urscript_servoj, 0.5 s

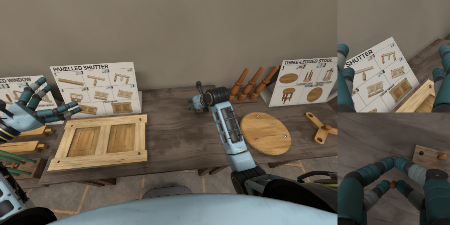R joints 9 8 -8 107 12 -81 87, 541 -187 126, 52 14 -84, 26 -97 0, 0, tips 19 -5 131, 19 7 131, -19 10 131, -19 -12 131. L joints -11 12 44 129 -87 74 -154, 436 315 361, 80 -60 -7, -60 -76 -25, 112, tips 19 66 131, 19 -66 131, -19 -66 131, -19 66 131. Torso joints 789. Base. Camera 123 -8 677, 56 -6 -83, -10 -100 0
servoj([0.1532, 0.1361, -0.1471, 1.8643, 0.2083, -1.4179, 1.5129]) # right
rq_move(255) # right
set_thumb([0.019, -0.005, 0.131]) # right
set_index([0.019, 0.007, 0.131]) # right
set_middle([-0.019, 0.010, 0.131]) # right
set_ring([-0.019, -0.012, 0.131]) # right
servoj([-0.1980, 0.2149, 0.7596, 2.2512, -1.5186, 1.2892, -2.6915]) # left
rq_move(0) # left
set_thumb([0.019, 0.066, 0.131]) # left
set_index([0.019, -0.066, 0.131]) # left
set_middle([-0.019, -0.066, 0.131]) # left
set_ring([-0.019, 0.066, 0.131]) # left
set_torso([0.789])
set_base([0.000, 0.000, 0.0000])

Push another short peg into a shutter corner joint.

servoj([0.1529, 0.1360, -0.1477, 1.8654, 0.2073, -1.4184, 1.5134]) # right
set_thumb([0.019, -0.003, 0.130]) # right
set_index([0.019, 0.004, 0.129]) # right
set_middle([-0.019, 0.004, 0.128]) # right
set_ring([-0.019, -0.006, 0.129]) # right
servoj([-0.1986, 0.2145, 0.7613, 2.2513, -1.5170, 1.2901, -2.6921]) # left
set_base([-0.003, 0.034, 0.1577])
